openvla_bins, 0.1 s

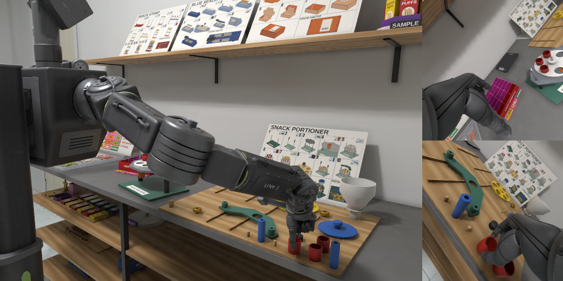R 214 257 793, -1 99 17, 42 -15 90, 17, tips 13 17 104, 13 56 105, 6 37 57, -8 34 51, -17 33 46. L -472 -143 1383, -1 99 16, -81 9 -58, 54, tips 13 6 104, 12 -85 105, 5 -36 62, -8 -34 55, -18 -32 50. Base. Camera 420, 1 -99 -16

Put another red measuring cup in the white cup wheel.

126 116 129 128 124 127 7 128 128 128 128 128 128 128 128 128 128 128 128 128 128 128 128 128 128 128 128 128 172 128 128 128 128 128 128 128 128 128 128 128 128 128 128 128 128 128 128
